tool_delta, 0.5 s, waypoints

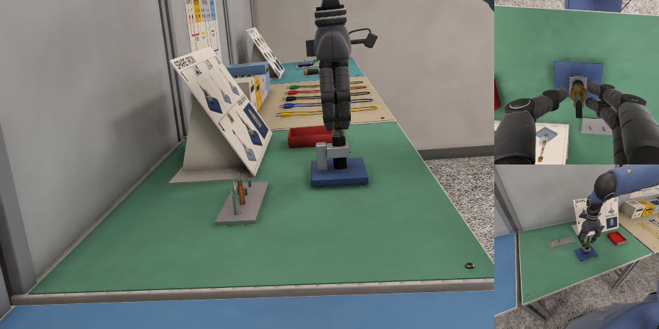R 156 211 1071, 0 100 1, -13 0 -99, 33, tips 0 -28 176, 15 27 178, -15 27 178. Base. Camera 337, -3 26 96, 99 11 0

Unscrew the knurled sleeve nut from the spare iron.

R500501503500500499492t500504500i500495500m500495500 B500500500
